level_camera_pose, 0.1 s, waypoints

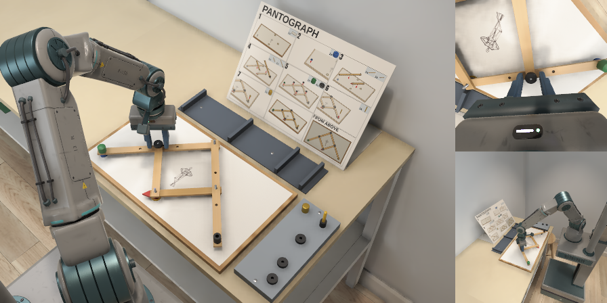R -201 1002 901, 0 100 0, -100 0 2, 34. Camera 1853, -1 76 65, 100 2 0
R450750475500600500400500502034

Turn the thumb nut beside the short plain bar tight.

R450750475500600500423500436034
